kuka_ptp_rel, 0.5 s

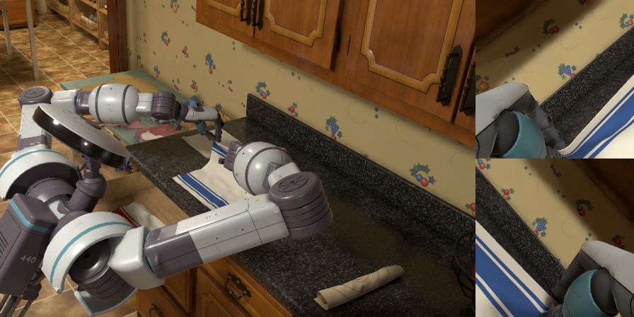R joints -23 143 64 120 41 -68 83, 799 -59 1049, 48 -16 -86, 87 23 44, 0, tips 20 50 154, 30 64 155, 6 60 154. L joints -38 107 83 119 52 -48 48, 793 318 1043, 44 -2 -90, -87 21 -44, 0, tips 17 -52 152, 31 -61 154, 5 -62 155. Torso joints 300. Base. Camera -306 -1171 1957, 55 68 -47, 79 -60 6

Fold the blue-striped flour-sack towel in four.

R: PTP_REL {A1 -0.58, A2 -1.50, A3 -0.35, A4 3.82, A5 -2.25, A6 -0.56, A7 1.95}
L: PTP_REL {A1 -1.42, A2 -2.47, A3 0.42, A4 3.68, A5 -2.30, A6 -0.78, A7 1.95}
SET_torso({t1 1.0})
